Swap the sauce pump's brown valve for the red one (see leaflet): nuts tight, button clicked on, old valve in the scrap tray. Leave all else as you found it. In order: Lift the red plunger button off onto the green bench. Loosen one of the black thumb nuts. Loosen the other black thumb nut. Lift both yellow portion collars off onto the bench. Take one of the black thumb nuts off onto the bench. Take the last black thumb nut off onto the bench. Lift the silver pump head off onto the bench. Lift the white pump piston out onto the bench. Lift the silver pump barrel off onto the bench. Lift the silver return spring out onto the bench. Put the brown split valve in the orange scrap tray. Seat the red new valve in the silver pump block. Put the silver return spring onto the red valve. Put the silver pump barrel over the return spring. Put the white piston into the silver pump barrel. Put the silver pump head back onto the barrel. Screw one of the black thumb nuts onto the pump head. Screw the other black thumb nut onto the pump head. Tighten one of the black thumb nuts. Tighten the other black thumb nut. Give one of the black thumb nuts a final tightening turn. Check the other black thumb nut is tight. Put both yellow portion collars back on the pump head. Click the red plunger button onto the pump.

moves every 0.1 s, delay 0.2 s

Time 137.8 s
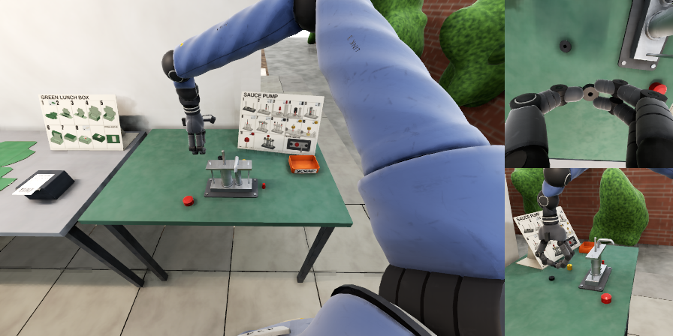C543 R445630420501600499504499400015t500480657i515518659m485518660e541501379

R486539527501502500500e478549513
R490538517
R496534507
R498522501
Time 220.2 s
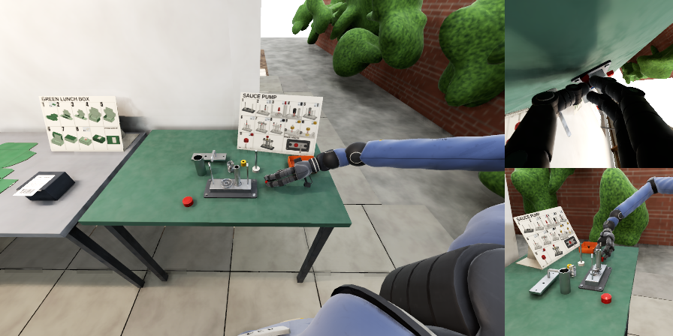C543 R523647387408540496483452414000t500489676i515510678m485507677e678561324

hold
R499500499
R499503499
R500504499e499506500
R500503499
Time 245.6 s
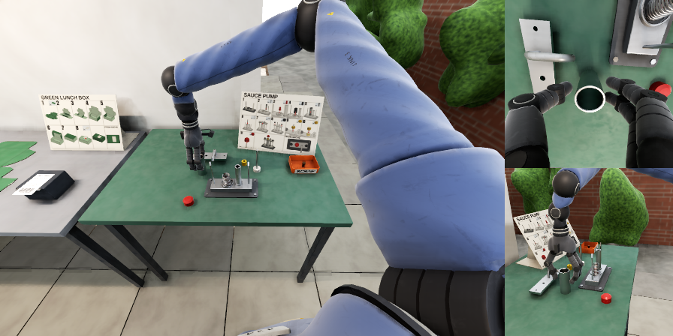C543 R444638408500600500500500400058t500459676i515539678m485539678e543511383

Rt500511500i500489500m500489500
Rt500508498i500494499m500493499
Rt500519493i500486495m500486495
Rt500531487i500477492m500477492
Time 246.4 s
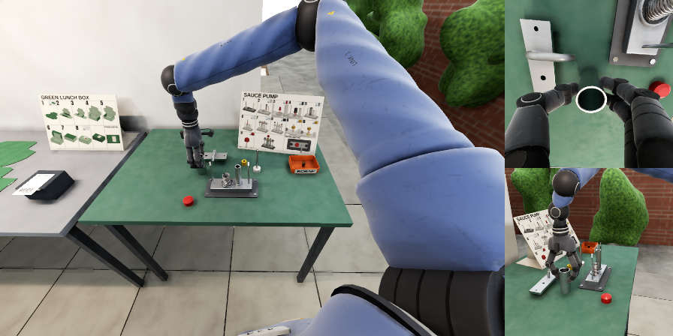C543 R444637408500600500500500400033t500472675i515528677m485528677e543511383

R510454490i500479493e514474491
R515455487t500525490e517473490
R519457485e522477490
R523460481t500524491i500480494m500479493e526480490
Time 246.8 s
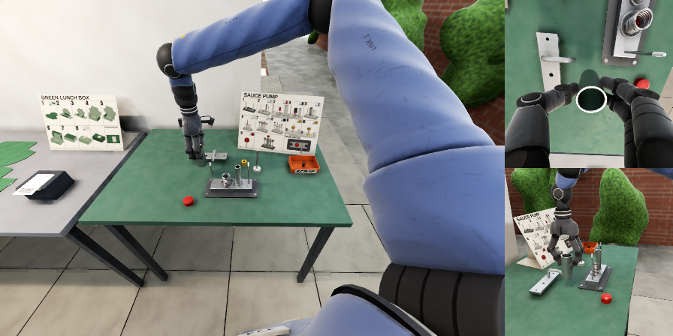C543 R448621406500600501500501400033t500472675i515528677m485528677e548502380

R527464478e530481490
R529469476e531484490
R531476475e531479486
R534487473t500523492i500481494m500480494e531477483
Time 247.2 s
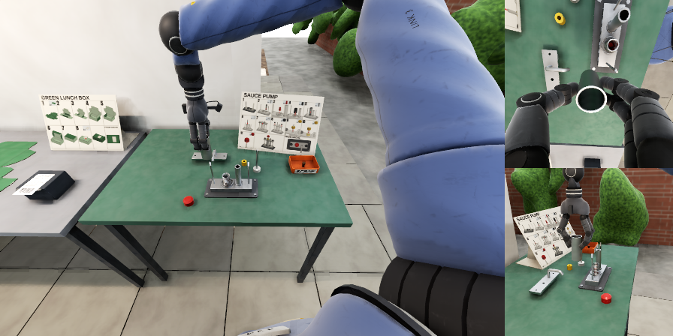C543 R459604398499600501500501400033t500472675i515528677m485528677e561491375

R532502473e529491491
R526521478t500522492i500483495m500481494e523510502
R518533486i500484495e513519509
R509535492t500520493m500482495e506524513
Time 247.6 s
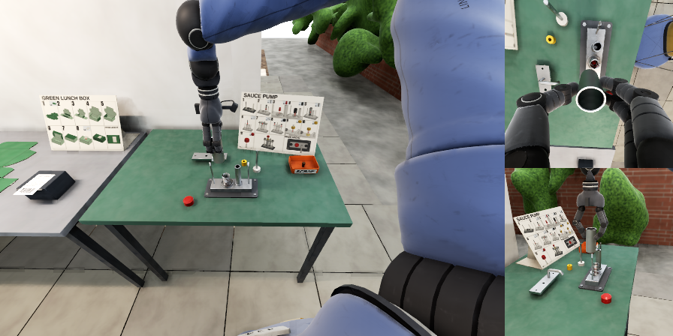C543 R473602387499600501500501400033t500472676i515527677m485528678e576483370

R503525496i500485495m500483495e503524513
R501513497e502517509
Rt500519494i500486496
R499498498
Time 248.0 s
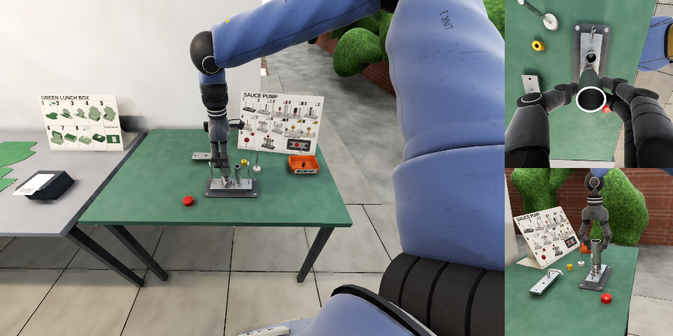C543 R477616384500600500500500400033t500472676i515527677m485528678e579492374

Rt500518494m500484495
hold
hold
Rt500517494i500487496m500485495
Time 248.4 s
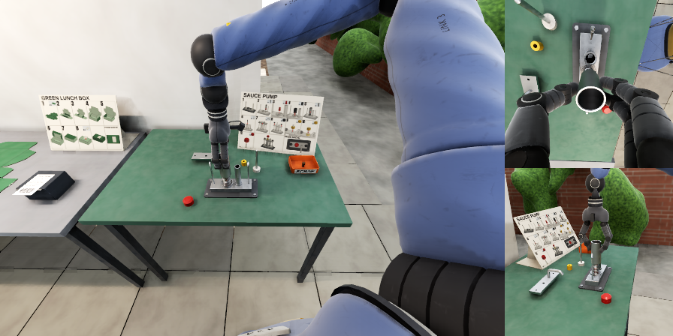C543 R477616384500600500500500400033t500472676i515527677m485528678e579494375

hold
hold
R499505499m500485496
R500513500
R500521500
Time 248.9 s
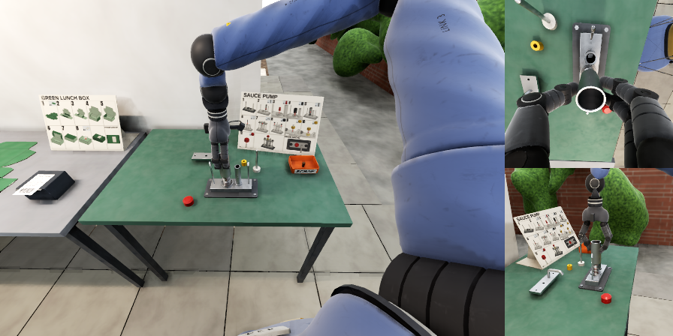C543 R477616384500600500500500400033t500472676i515527677m485528678e579494375

R500523499
R499515498
R499505498
Rt500516495i500488497
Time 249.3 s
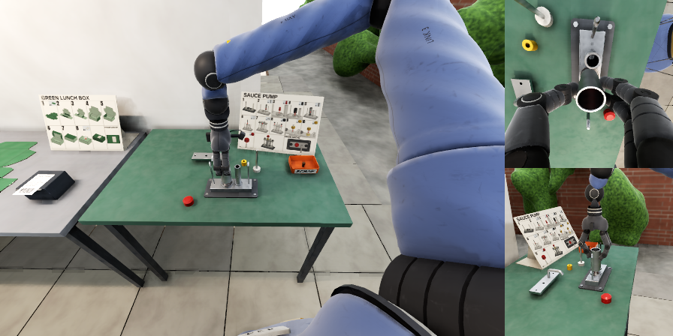C543 R477626384500600500500500400033t500472676i515527677m485528678e578499378

hold
hold
hold
R500499499
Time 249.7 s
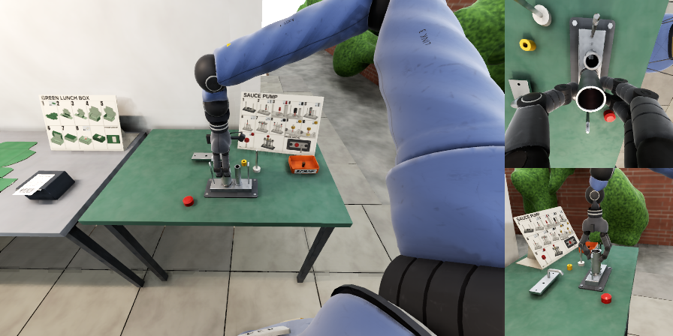C543 R477627384500600500500500400033t500472676i515527678m485528678e578500379

R500500498t500515495i500489496m500486496
R500502498
R499503498m500487496e498502501
R499504498e498502501
R499503499
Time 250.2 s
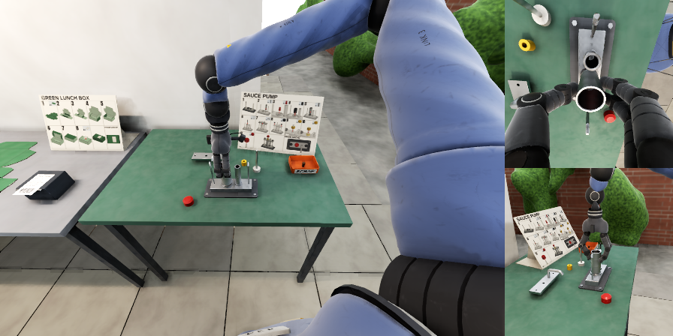C543 R477628384500600500500500400034t500472676i515527677m485528678e578501379

R500502499t500516495i500488497m500485496
hold
R500499498
hold
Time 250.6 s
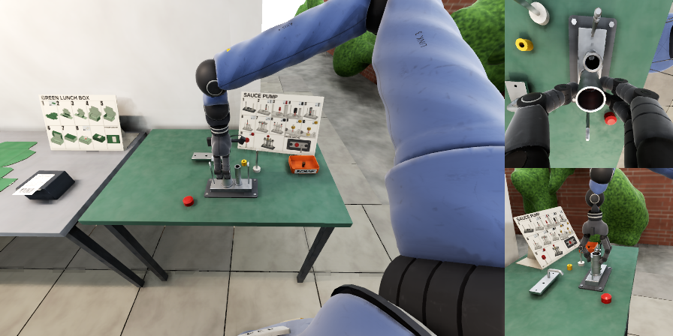C543 R477630384500600500500500400034t500472676i515527677m485528678e577501379

hold
R499499499t500509497i500493498m500491498
Rt500502500i500499500m500498500
Rt500499500i500501500m500501500
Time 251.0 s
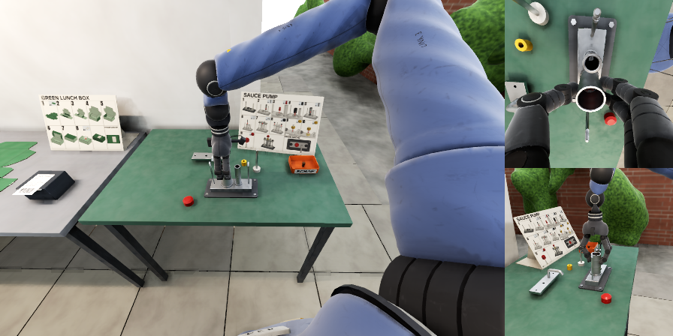C543 R477630384500600500500500400034t500472676i515527678m485528678e577501379

Rt500498500i500503500m500503500
Rt500497500i500504500m500504500
Rt500494500i500507500m500506500
Rt500490500i500510500m500508500
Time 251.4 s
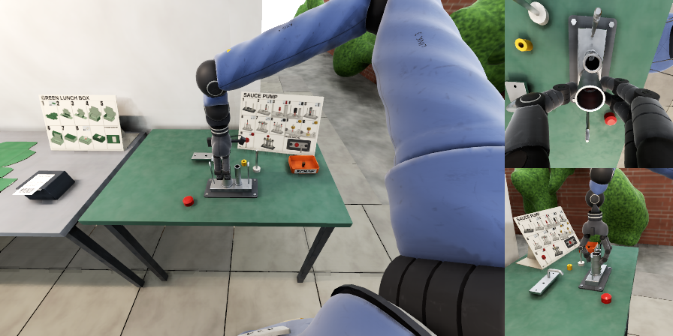C543 R477630384500600500500500400039t500469676i515529678m485530678e577501379

Rt500493500
Rt500496500m500504500
hold
hold
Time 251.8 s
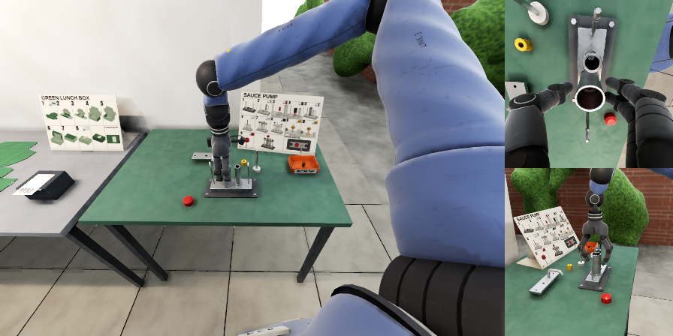C543 R477630384500600500500500400056t500460676i515539678m485538678e577501379

hold
R499491499t500507500i500493500m500493500
R500482499t500512500i500488500m500488500
R500469498t500512500i500488500m500488500
R500459499t500503500i500498500m500498500e507478488
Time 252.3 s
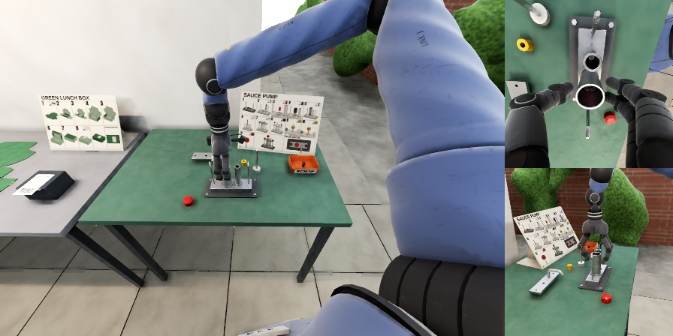C543 R477628384500600500500500400051t500463677i515536678m485536678e577501379

R505461504t500510497i500493498m500492497
R511469510499500499500t500524490i500481494m500480493
R521482520497500500500t500535484i500472490m500471490
R530494528496500500500t500494503i500504502m500504502
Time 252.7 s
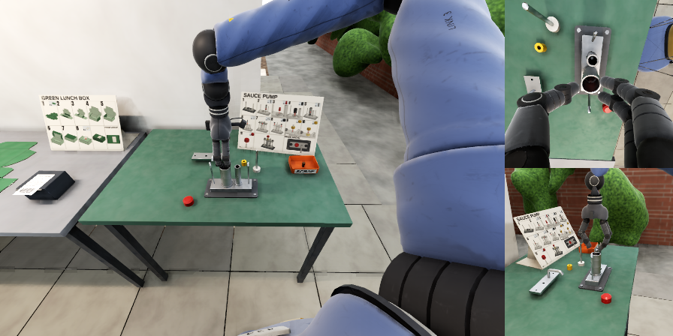C543 R479612386500600500500500400028t500475675i515526677m485525677e581492374

R533502532497500500500t500482509i500511506m500512506e524508498
R533507531497500499500i500513506e520508499
R532509529497500499500m500505502e517511501
R530511528498500500500e516513501
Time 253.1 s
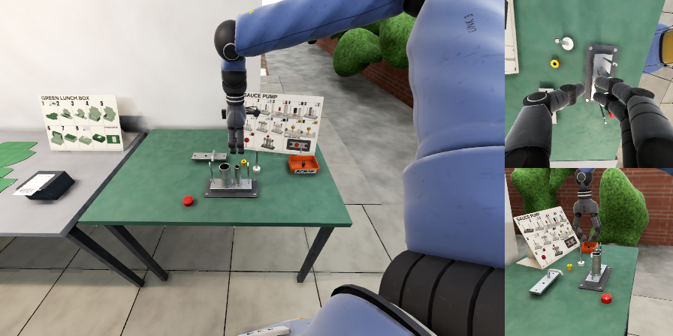C543 R492611399499600495500495400020t500479675i515521678m485521677e592494372

R527511525498500500500
R522510520
R512505511500500499500
R505502503500500499500
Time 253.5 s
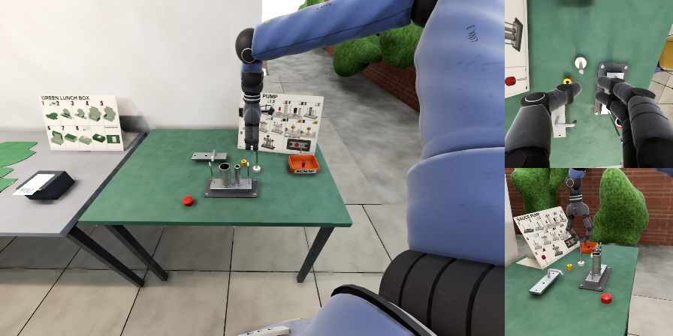C543 R505616411499599490500490401026t500475677i515523678m485523678e599498372

hold
hold
R499498499
hold
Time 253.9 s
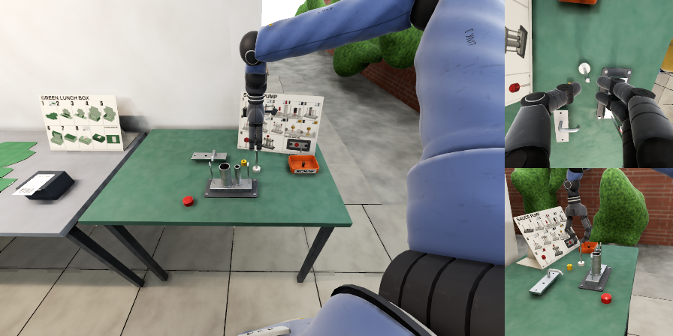C543 R507618413500599490500490401026t500475677i515523678m485523678e600500372

R499500499
R500505499
R500512498
R500524498
R500533498e498517509
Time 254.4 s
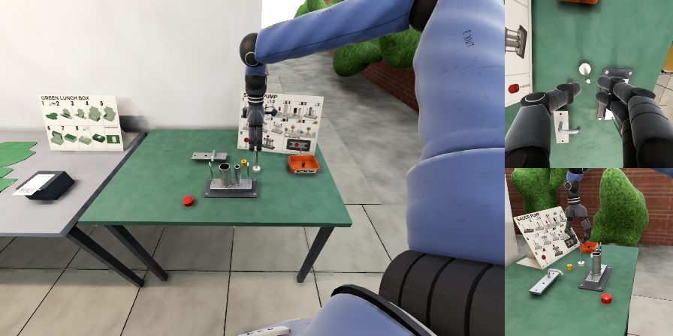C543 R508620413500599490500490401026t500475677i515523678m485523678e600500373

R500531498
R499523498
R500514498
R500506499
